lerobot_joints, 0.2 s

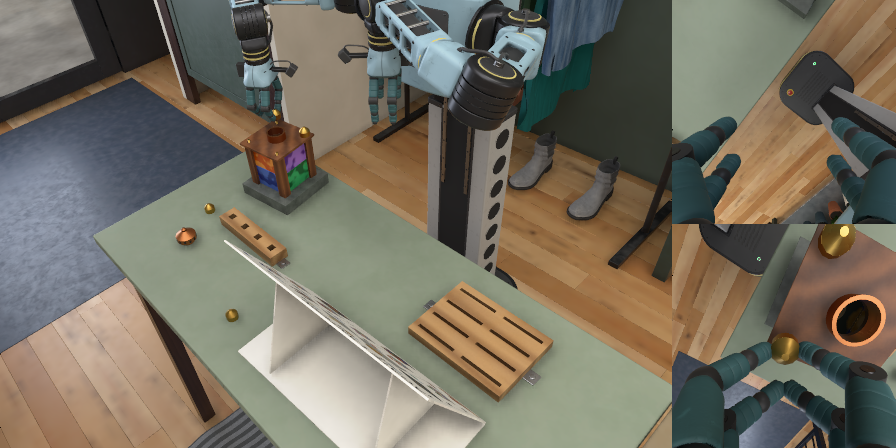R joints 83 68 -77 129 -88 97 -152, 372 -230 179, 0 0 -100, 84 54 0, 18, tips 18 -16 130, 19 18 131, -19 6 127, -19 -6 127. L joints 99 29 -75 135 -71 98 -33, 252 52 251, 0 0 -100, -78 -63 0, 79, tips 19 48 131, 19 -48 131, -19 -48 131, -19 48 131. Torso joints 726. Base. Camera 988 817 895, -44 -59 -67, -75 66 -10
{"right_j1.pos": 83.1, "right_j2.pos": 67.9, "right_j3.pos": -77.2, "right_j4.pos": 129.4, "right_j5.pos": -88.2, "right_j6.pos": 96.6, "right_j7.pos": -151.5, "right_grip.pos": 16, "right_thumb_x.pos": 18.4, "right_thumb_y.pos": -16.0, "right_thumb_z.pos": 130.5, "right_index_x.pos": 18.6, "right_index_y.pos": 18.1, "right_index_z.pos": 130.6, "right_middle_x.pos": -18.6, "right_middle_y.pos": 5.7, "right_middle_z.pos": 127.1, "right_ring_x.pos": -18.6, "right_ring_y.pos": -6.3, "right_ring_z.pos": 127.0, "left_j1.pos": 98.5, "left_j2.pos": 29.0, "left_j3.pos": -74.6, "left_j4.pos": 135.0, "left_j5.pos": -70.6, "left_j6.pos": 98.3, "left_j7.pos": -32.8, "left_grip.pos": 71, "left_thumb_x.pos": 19.0, "left_thumb_y.pos": 47.7, "left_thumb_z.pos": 130.8, "left_index_x.pos": 18.6, "left_index_y.pos": -47.9, "left_index_z.pos": 131.3, "left_middle_x.pos": -18.6, "left_middle_y.pos": -48.0, "left_middle_z.pos": 131.1, "left_ring_x.pos": -18.6, "left_ring_y.pos": 48.0, "left_ring_z.pos": 130.9, "t1.pos": 725.9, "forward.pos": 0.0, "left.pos": 0.0, "turn_left.pos": 0.0}

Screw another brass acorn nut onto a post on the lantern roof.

{"right_j1.pos": 82.2, "right_j2.pos": 68.3, "right_j3.pos": -77.6, "right_j4.pos": 129.5, "right_j5.pos": -89.1, "right_j6.pos": 95.8, "right_j7.pos": -151.8, "right_grip.pos": 3, "right_thumb_x.pos": 18.5, "right_thumb_y.pos": -3.8, "right_thumb_z.pos": 125.8, "right_index_x.pos": 18.6, "right_index_y.pos": -1.3, "right_index_z.pos": 122.9, "right_middle_x.pos": -18.6, "right_middle_y.pos": -1.4, "right_middle_z.pos": 123.9, "right_ring_x.pos": -18.6, "right_ring_y.pos": 1.4, "right_ring_z.pos": 123.0, "left_j1.pos": 98.5, "left_j2.pos": 29.0, "left_j3.pos": -74.6, "left_j4.pos": 135.0, "left_j5.pos": -70.6, "left_j6.pos": 98.3, "left_j7.pos": -32.8, "left_grip.pos": 71, "left_thumb_x.pos": 18.9, "left_thumb_y.pos": 48.0, "left_thumb_z.pos": 130.8, "left_index_x.pos": 18.6, "left_index_y.pos": -47.6, "left_index_z.pos": 131.0, "left_middle_x.pos": -18.6, "left_middle_y.pos": -48.6, "left_middle_z.pos": 130.9, "left_ring_x.pos": -18.6, "left_ring_y.pos": 48.6, "left_ring_z.pos": 130.6, "t1.pos": 725.9, "forward.pos": -0.1, "left.pos": 0.0, "turn_left.pos": 0.0}
